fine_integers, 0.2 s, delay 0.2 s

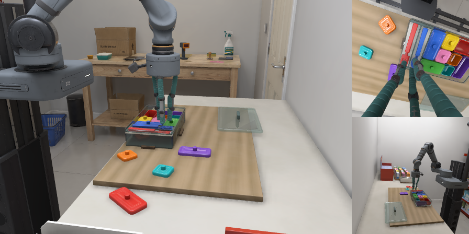R 448 19 109, 0 1 -100, -86 51 1, 22. Base. Camera 644 -830 409, -17 93 -33, 98 18 0
44787,1942,10857,-15578,27264,125,2249,0,0,0

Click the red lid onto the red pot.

44043,-7703,9712,-12797,28677,114,2248,-3,25,0
